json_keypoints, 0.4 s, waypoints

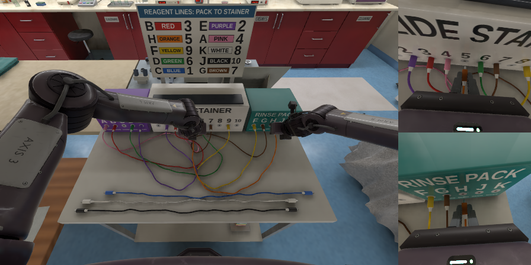R 642 -352 60, 57 0 -82, 0 -100 0, 12. L 640 23 60, 57 -2 -82, 0 -100 2, 12. Base. Head 0 50. Camera 134 -2 660, 64 0 -77, 0 -100 0
{"right": {"points": [573.2, -351.7, 158.2, 641.9, -335.7, 59.7, 641.8, -367.8, 59.7]}, "left": {"points": [571.2, 25.4, 158.2, 639.7, 7.4, 60.1, 639.6, 39.5, 59.4]}, "base": [0.0, 0.0, 0.000], "head": [-0.001, 0.874]}

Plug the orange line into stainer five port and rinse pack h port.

{"right": {"points": [573.3, -350.0, 158.9, 642.1, -340.1, 60.6, 642.0, -360.2, 60.5]}, "left": {"points": [571.4, 28.4, 158.3, 640.0, 16.4, 60.0, 639.9, 36.5, 59.6]}, "base": [-0.1, 0.0, 0.000], "head": [0.001, 0.873]}
